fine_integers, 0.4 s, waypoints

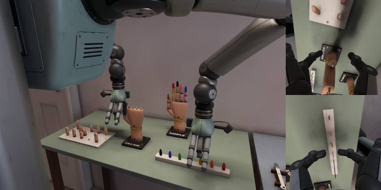R 360 -321 68, -9 0 -100, -100 1 9, 27, tips 0 -27 129, 23 103 129, 0 18 131, -23 103 129. L 450 81 125, -3 -1 -100, 99 15 -3, 69, tips 0 50 145, 23 -103 129, 0 -37 147, -23 -102 129. Base. Camera -251 -394 473, 86 43 -27, 43 -90 -5
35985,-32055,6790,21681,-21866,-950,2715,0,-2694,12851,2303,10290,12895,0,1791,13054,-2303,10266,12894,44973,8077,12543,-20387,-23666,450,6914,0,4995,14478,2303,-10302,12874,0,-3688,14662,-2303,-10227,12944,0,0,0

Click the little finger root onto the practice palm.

35978,-32066,6768,21683,-21863,-950,1740,0,-1865,12906,2303,10211,12869,0,1558,13046,-2303,10250,12821,44878,11565,11763,-19245,-24676,365,4304,0,3607,14489,2303,-10215,12870,0,-2487,14671,-2303,-10289,12948,3,3,-2
